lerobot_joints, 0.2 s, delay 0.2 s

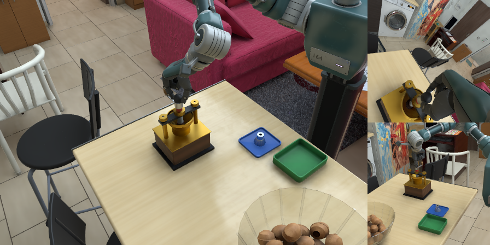R joints 125 31 -121 96 88 -99 125, 567 -183 212, 0 -1 -100, 33 -94 0, 10, tips 16 29 124, 15 64 125, 6 43 72, -10 40 63, -21 40 58. Torso joints 678. Camera 1013 424 796, -45 -59 -67, -76 65 -7
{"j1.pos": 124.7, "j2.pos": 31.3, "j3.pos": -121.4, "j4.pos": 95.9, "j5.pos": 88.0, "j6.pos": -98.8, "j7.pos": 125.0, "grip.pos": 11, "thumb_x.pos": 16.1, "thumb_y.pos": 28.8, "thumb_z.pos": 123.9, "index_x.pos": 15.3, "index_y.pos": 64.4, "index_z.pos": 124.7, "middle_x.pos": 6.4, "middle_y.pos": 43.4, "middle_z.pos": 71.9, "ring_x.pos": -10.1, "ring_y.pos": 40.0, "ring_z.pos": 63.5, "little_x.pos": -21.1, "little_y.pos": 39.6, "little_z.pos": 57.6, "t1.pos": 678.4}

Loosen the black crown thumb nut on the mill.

{"j1.pos": 125.4, "j2.pos": 48.3, "j3.pos": -117.4, "j4.pos": 109.3, "j5.pos": 74.9, "j6.pos": -75.5, "j7.pos": 80.7, "grip.pos": 0, "thumb_x.pos": 15.6, "thumb_y.pos": 42.8, "thumb_z.pos": 119.7, "index_x.pos": 17.2, "index_y.pos": 50.4, "index_z.pos": 120.7, "middle_x.pos": 6.5, "middle_y.pos": 43.5, "middle_z.pos": 66.9, "ring_x.pos": -10.1, "ring_y.pos": 40.0, "ring_z.pos": 59.9, "little_x.pos": -20.6, "little_y.pos": 39.7, "little_z.pos": 54.8, "t1.pos": 678.4}
